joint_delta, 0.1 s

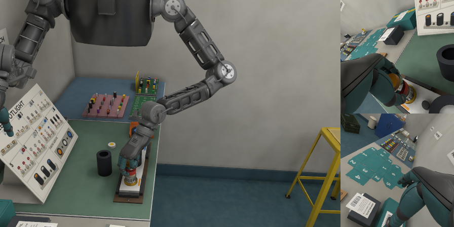R joints 45 12 -24 85 14 -88 22, 679 -162 1163, 0 0 -100, 100 0 0, 96, tips 15 -12 123, 21 106 124, 4 106 125, -13 107 122. L joints 15 45 -52 110 27 -49 21, 434 130 912, 0 0 -100, -82 57 0, 34, tips 15 -21 125, 24 -70 126, 7 -70 126, -10 -42 56. Torso joints 529. Base. Camera 1300 267 1626, -88 0 -48, -3 100 5

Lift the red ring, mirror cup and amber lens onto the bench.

L507463503498468462529485t501484497i499507499m500507498r500500500 B500500500
